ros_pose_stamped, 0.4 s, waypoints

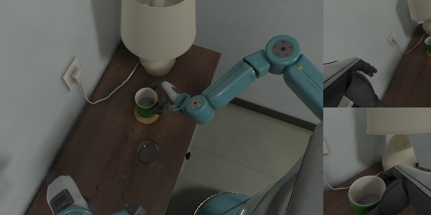R 626 1 98, 45 54 -71, 76 -65 -1, 69, tips 15 0 125, 21 85 125, 4 83 125. L 446 346 382, 0 0 -100, -100 0 0, 96, tips 15 12 123, 21 -106 124, 4 -106 125. Camera 298 276 957, 29 -30 -91, -69 -73 2
right_pose: {position: {x: 0.6259, y: 0.0008, z: 0.0978}, orientation: {x: -0.840, y: -0.386, z: -0.344, w: 0.163}}
right_gripper: {position: 0.0694}
right_thumb: {thumb_x: 0.0155, thumb_y: -0.0002, thumb_z: 0.1246}
right_index: {index_x: 0.0206, index_y: 0.0850, index_z: 0.1254}
right_middle: {middle_x: 0.0041, middle_y: 0.0833, middle_z: 0.1255}
left_pose: {position: {x: 0.4456, y: 0.3461, z: 0.3816}, orientation: {x: 0.707, y: -0.707, z: 0.000, w: 0.000}}
left_gripper: {position: 0.0960}
left_thumb: {thumb_x: 0.0151, thumb_y: 0.0120, thumb_z: 0.1231}
left_index: {index_x: 0.0212, index_y: -0.1057, index_z: 0.1242}
left_middle: {middle_x: 0.0041, middle_y: -0.1062, middle_z: 0.1253}

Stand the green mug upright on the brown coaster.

right_pose: {position: {x: 0.6268, y: 0.0005, z: 0.0924}, orientation: {x: -0.840, y: -0.383, z: -0.348, w: 0.164}}
right_gripper: {position: 0.0543}
right_thumb: {thumb_x: 0.0183, thumb_y: 0.0317, thumb_z: 0.1225}
right_index: {index_x: 0.0203, index_y: 0.0651, index_z: 0.1233}
right_middle: {middle_x: 0.0041, middle_y: 0.0714, middle_z: 0.1231}
left_pose: {position: {x: 0.4453, y: 0.3460, z: 0.3816}, orientation: {x: 0.707, y: -0.707, z: 0.000, w: 0.000}}
